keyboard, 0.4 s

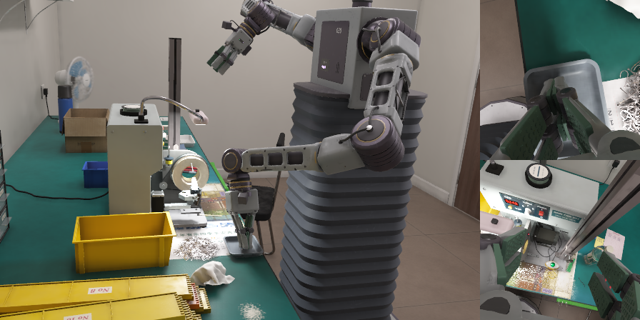R -76 126 1600, -63 77 -14, -21 0 98, 90. L 44 574 1182, 13 93 -34, -94 1 -34, 0. Camera 603, 1 27 96, 100 -5 0

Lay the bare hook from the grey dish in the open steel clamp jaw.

L> a6 r5 s3 e6 z11
